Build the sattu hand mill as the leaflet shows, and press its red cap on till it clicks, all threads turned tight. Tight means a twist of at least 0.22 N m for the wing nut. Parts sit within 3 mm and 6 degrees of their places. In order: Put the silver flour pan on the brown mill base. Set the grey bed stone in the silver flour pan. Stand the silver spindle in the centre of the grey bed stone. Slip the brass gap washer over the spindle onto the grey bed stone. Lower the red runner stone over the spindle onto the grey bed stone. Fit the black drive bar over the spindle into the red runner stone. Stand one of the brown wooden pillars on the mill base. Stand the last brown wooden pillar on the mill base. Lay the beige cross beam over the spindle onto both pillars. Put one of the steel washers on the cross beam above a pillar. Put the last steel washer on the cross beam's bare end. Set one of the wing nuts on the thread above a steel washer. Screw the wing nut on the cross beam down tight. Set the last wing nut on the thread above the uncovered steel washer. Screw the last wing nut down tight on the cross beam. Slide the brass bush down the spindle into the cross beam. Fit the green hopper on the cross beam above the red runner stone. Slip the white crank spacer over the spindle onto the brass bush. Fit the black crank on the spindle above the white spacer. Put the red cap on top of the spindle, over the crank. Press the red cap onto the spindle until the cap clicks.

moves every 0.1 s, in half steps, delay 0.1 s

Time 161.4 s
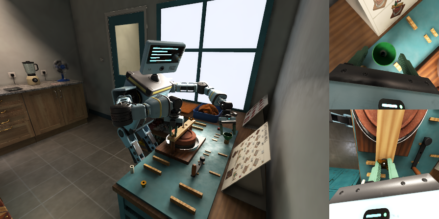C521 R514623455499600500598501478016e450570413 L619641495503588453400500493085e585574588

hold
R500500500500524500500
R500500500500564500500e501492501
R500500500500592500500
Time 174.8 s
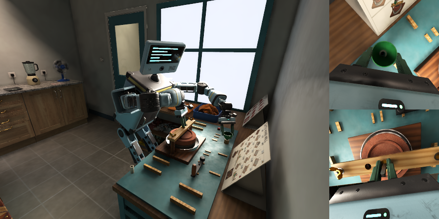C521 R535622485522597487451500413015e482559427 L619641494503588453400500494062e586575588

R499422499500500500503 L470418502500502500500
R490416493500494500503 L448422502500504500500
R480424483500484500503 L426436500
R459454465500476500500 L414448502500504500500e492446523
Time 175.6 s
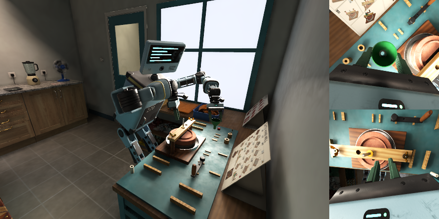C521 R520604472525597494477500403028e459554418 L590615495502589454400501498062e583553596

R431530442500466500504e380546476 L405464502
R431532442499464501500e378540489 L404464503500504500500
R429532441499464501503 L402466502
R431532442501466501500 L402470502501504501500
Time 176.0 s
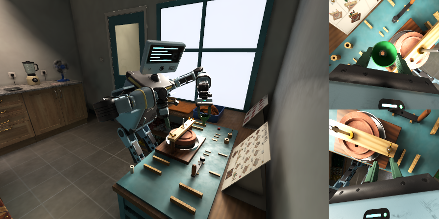C521 R505610459525597501504500400035e433564413 L569607496502588453400502500062e579543597

R431532442500466500504 L402474502500504503500e476458482
R429532441499464501500 L404486503500504503500e483474477
R428532442499464501503 L409498503500504500500e491492472
R431532442500464500500 L436518502e496502473
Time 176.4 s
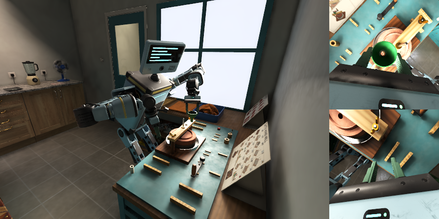C521 R489617446524597509530501405042e406574417 L547602496500589453400501502062e575536593

R431534442500464500504 L466530500500502500500
R431536442499464501500 L489522500
R432538444499464501500 L497506500
R433544445499464501500
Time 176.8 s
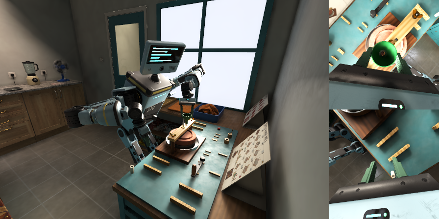C521 R473625433521597515555501416046e387580428 L540607496500588453400501503062e574536588

R436548448500464500500e462514535 Le501500501
R442558451500464500500
R449566458497466500500
R463572472499468501500
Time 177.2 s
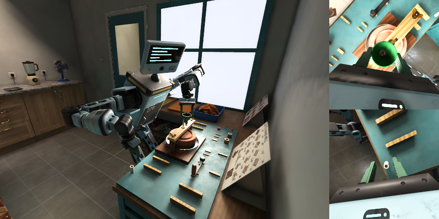C521 R460637422517596521575501434046e378582435 L540607496500588453400501503062e574536588

R479572485500474500500
R490560493500486500500
R497542497e504502493
R500522500e501504496
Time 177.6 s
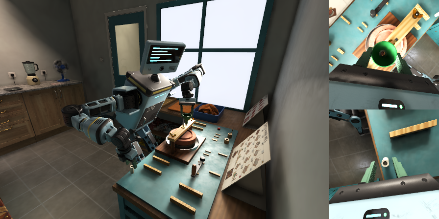C521 R455651419513596523584501446046e378582435 L540607496500588453400501503062e574536588

Re501502499
hold
hold
R501512499 L500510500
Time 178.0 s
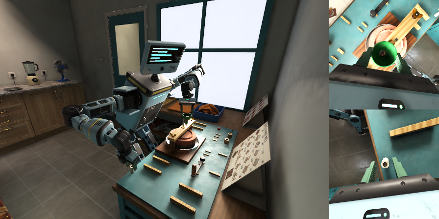C521 R455653419513597523584501446046e378582435 L540607496500588453400501503062e574536588

R503522497499498499460 L500518500
R501516499499498499460 L500522500
R500504500500500500460 L500522500
R500500500500500500468 L500522500
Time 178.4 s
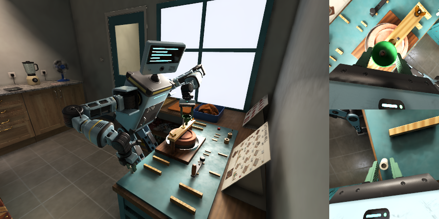C521 R456656418514597522585500447024e379582434 L540611496500588453400501504062e575538587

L500522500e503504494
L500522500e503504494
L500520500e503506494
L500512500e503506497
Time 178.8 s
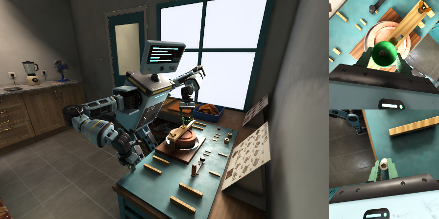C521 R456656418514597522585500447020e379581434 L541616496500588453400501503062e575539586

Le503504500
hold
hold
hold
L500500500499500501511
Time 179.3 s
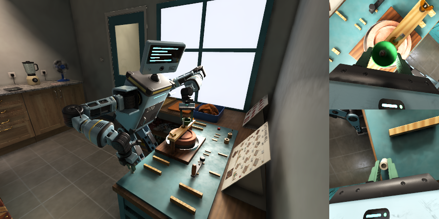C521 R456656418514597522585500447020e379581434 L541616496500588453400501503062e576540585

hold
hold
hold
R501488501e499506504 L500490506
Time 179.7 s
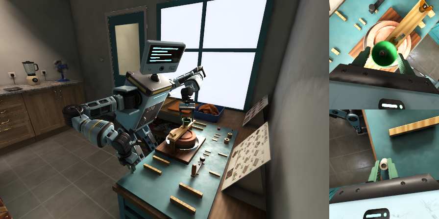C521 R456656418514597522585500447020e379581434 L541616496499588453400501503073e576541585

R504466504e494508506 L501472516
R514444514e499506501 L517462531503500500497
R533432530 L541466549504500499500
R550430544 L564482558506500500497e509506579
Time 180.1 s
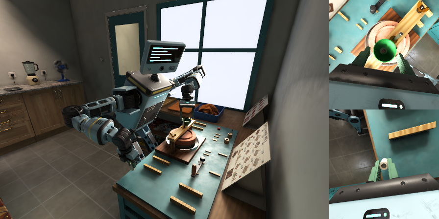C521 R457649420514597522585500447020e379583435 L542611500499589453400501503070e576538591

R561434552 L579500556506500500500
R565440556 L585516553506500500496
R568444559 L586524549508500500500
R568448559 L586528546508500500497
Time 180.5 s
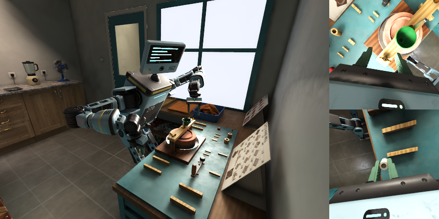C521 R470634431514597522585500447020e386581428 L558610512499590457400501504063e579543609

R568450559 L585532545506500500500e504530547
R569452561 L586532546506500500496
R571452562 L586532546507500499500
R571452562 L586534546507500499497
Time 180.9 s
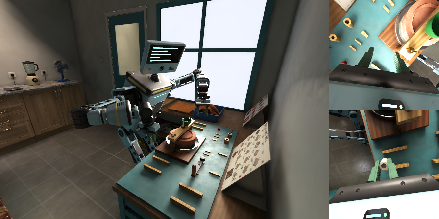C521 R485623444513597522585500447020e402576419 L577617523498592462400500504056e580551620

R569452561500502500500e599460474 L586532544507500499500e500518517
R569452561e602454483 L585532545507500499496e500520520
R568450559e603452493 L584534544504500499500
R569452561 L584540544506498500500
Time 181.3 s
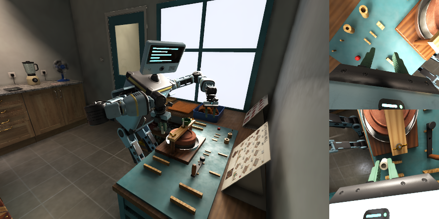C521 R501612458513597521584500446020e424568413 L596624533498594467400500504049e580557625

R571454559 L581546544507498499500
R572454561 L576554539507500499500
R571456562e596454525 L568562537506500500500
R572464563 L554570528504500499500
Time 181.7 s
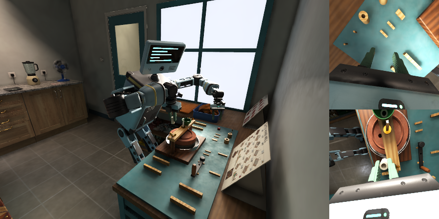C521 R516601471513597521584500446020e447558414 L614634542498596471400499504049e582564626

R572474563 L535576518504500499500
R560494554 L518568510504500499500
R538520532 L506552503e504516487
R517526514 L499532499e501506493
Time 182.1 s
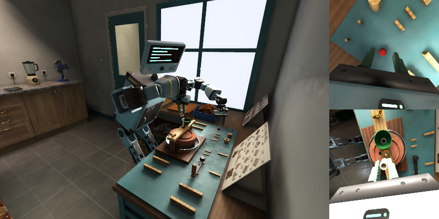C521 R531596485513597521584501446020e467551422 L623650547498597474400499504049e584571622

R504514504
R500504500 L500502500
hold
hold
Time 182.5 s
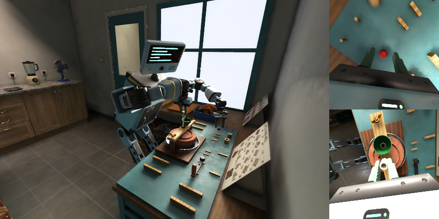C521 R534600487513597521584500446020e470552423 L622654547499597474400500504049e584572621

hold
L500498500
hold
R500500497
hold
R500500500
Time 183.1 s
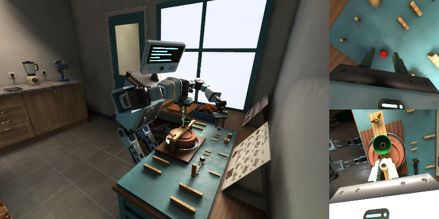C521 R534600487513597521584500446020e470553423 L623654547499597474400500504049e584572621

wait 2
R500506500501500501500
R500510500
R501512499
R500510500
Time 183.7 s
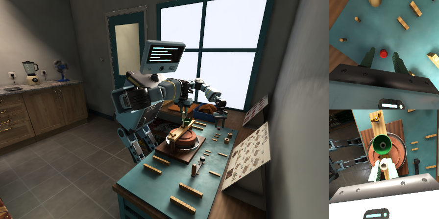C521 R534601487513597522584501446020e470553422 L623654547499597474400500504049e584572621

R500506500
R500502500
hold
hold
R500518500
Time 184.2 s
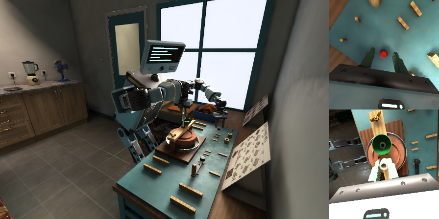C521 R534602487513597522584501446020e470554422 L623654547499597474400500504049e584572621

R499538499
R499546499
R500544500e503516497
R500536500e503508500
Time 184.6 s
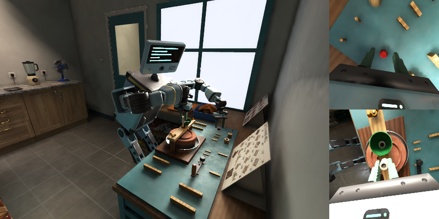C521 R534610486513597522584501446020e470557421 L623654547499597474400500504049e584572621

R500526500
R500522500
R500520500
R500512500
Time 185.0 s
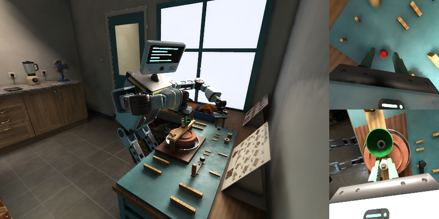C521 R534616487513597522584501446020e471560421 L623654547499597474400500504049e584572621

hold
hold
R500502500500500500514
hold
hold
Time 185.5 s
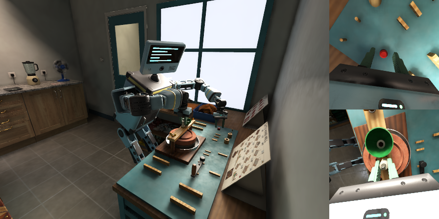C521 R534617487513597522584501446025e471560421 L623654547499597474400500504049e584572621

hold
R497488497
R496470493
R494450483
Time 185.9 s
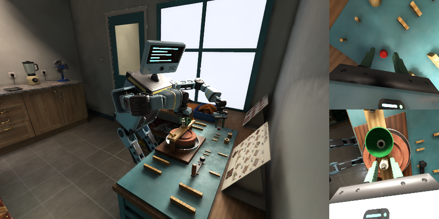C521 R533617486513597522584501446034e470560421 L623654547499597474400500504049e584572621

R497438469
R507456448500500500504
R520496426
R529528416500500500504e482524487
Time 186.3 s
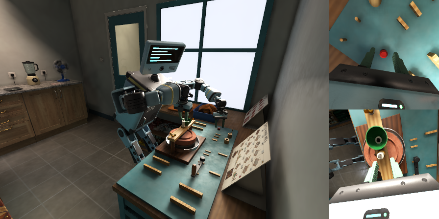C521 R533606479513597522584501446036e465557419 L622654547499597474400500504049e584572621

R534544418e491524492
R534550421
R534554424
R532556425500500500504
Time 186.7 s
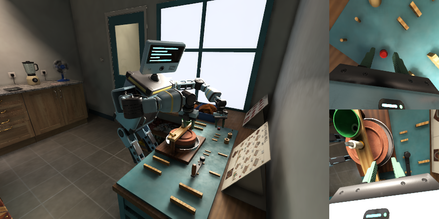C521 R540614461513597522584501446040e463563417 L623654547499597474400500504049e584572621

R531558426
R531564429
R531566435
R528572441
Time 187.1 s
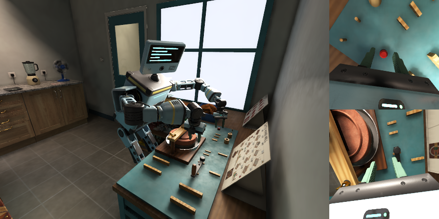C521 R547627445513597523584501446044e465571417 L622654547499597474400500504049e584572621

R525578446e521532507
R517580458499500499503
R511578475
R506570489
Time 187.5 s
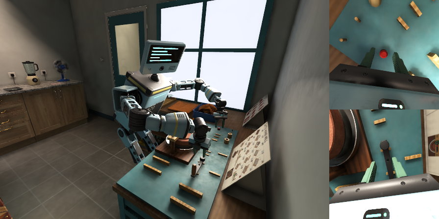C521 R552642434513597522584501446044e469579418 L623654547499597474400500504049e584572621

R503552497
R501530499
R500512500
hold
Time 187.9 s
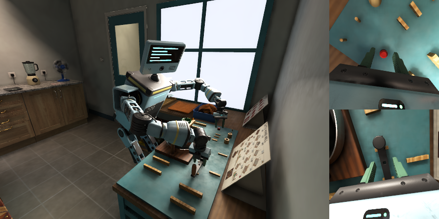C521 R553656431513597522584501446047e471585419 L623654547499597474400500504049e584572621

hold
hold
R499510499
R499520499500500500460
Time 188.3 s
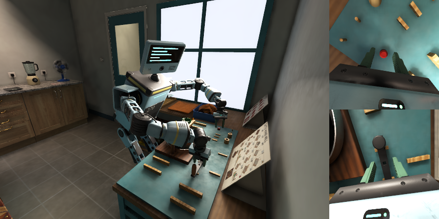C521 R553657432513597522584500446047e471585419 L623654547499597474400500504049e584572621

R500516500501500501460
R501504501500500500460
R500500500500500500467
hold
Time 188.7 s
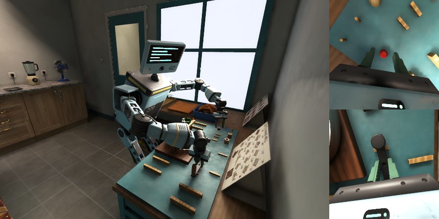C521 R553659432513597522584501446022e471586419 L623654547499597474400500504049e584572621

hold
R500496500
R500476500
R500450503
R499422510
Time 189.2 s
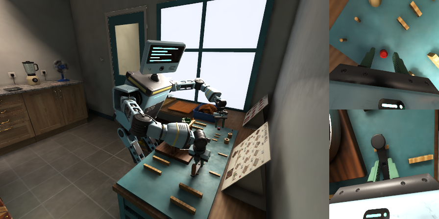C521 R553658431513597522584501446022e471586419 L623654547499597474400500504049e584572621

R493404518e486450492
R487398533e487446493
R483404545e480452494
R482412555e486456497
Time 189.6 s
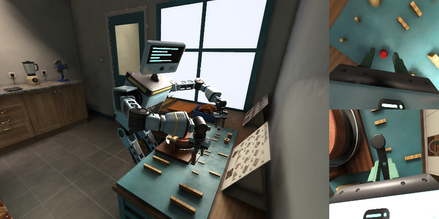C521 R552639436513597522584501446022e468576417 L623654547499597474400500504049e584572621

R479418564
R475426571
R473430575
R472436579
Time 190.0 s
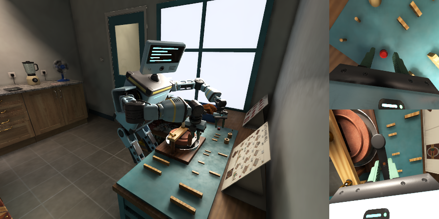C521 R547621449513597522584501446022e465567417 L623654547499597474400500504049e584572621

R472440582
R469444585
R471448586e511460514
R471456589e514458517
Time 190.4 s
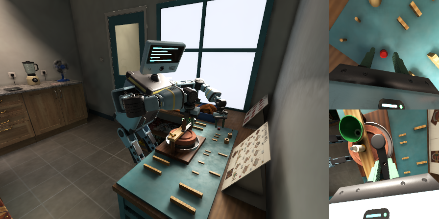C521 R540607467513597522584501446022e465560419 L623654547499597474400500504049e584572621

R469470585500502500500
R478498562
R489520534
R494520514
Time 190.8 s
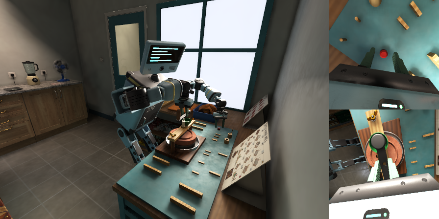C521 R534601485513597521584500445022e469553422 L623654547499597474400500504049e584572621

hold
R500498500
hold
R501500499
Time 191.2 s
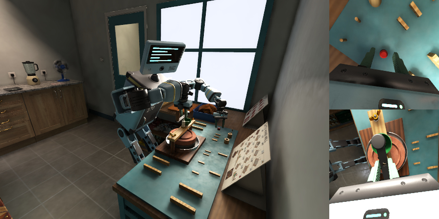C521 R533604487513597522584501445022e470554422 L623654547499597474400500504049e584572621

R501504499501498499500
R501508501501496499500
R500510500
R500510500
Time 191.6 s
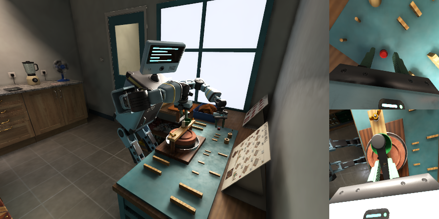C521 R534606487513596523585501447022e470555422 L623654547499597474400500504049e584572621

R500506500
hold
hold
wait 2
R500504500 L500510500
